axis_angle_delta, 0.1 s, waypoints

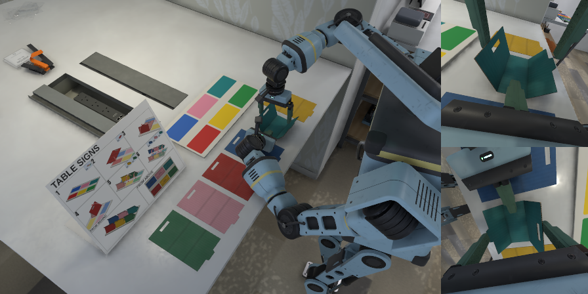R 420 -202 81, -12 2 -99, 98 -14 -12, 110. L 420 -162 15, -10 -88 -47, -99 12 0, 0. Base. Camera 163 834 1141, 27 -58 -77, -90 -43 0

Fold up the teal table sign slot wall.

right position: -0.9 -0.4 -1.1; rotation: 0.00 0.00 -1.00 1.5
left position: -0.1 0.2 -1.1; rotation: 0.98 0.18 0.00 2.2
base: 0.0 0.0 0.0
